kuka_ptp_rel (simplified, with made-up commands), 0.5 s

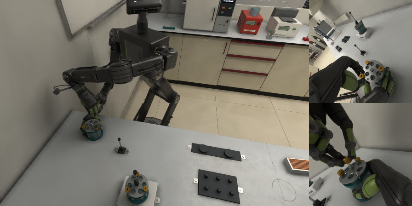R joints 13 8 -40 94 -4 -22 90, 515 85 37, 31 88 -36, 95 -28 13, 72, tips 15 10 125, 21 103 125, 4 91 126, -13 93 122, -27 93 108. L joints 100 2 -111 74 96 -109 163, 485 59 136, 0 0 -100, 10 -100 0, 10, tips 15 -35 124, 23 -59 125, 7 -60 125, -10 -42 56, -22 -42 51. Torso joints 451. Base. Camera 726 740 824, -54 -49 -69, -68 73 1

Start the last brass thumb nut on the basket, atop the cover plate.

R: PTP_REL {A1 0.02, A2 0.04, A3 -0.01, A4 0.06, A5 0.04, A6 -0.05, A7 0.01}
R: GRIP(56.9)
L: PTP_REL {A1 -0.09, A2 -1.11, A3 -3.25, A4 -0.59, A5 1.27, A6 3.05, A7 0.12}
L: GRIP(0.0)
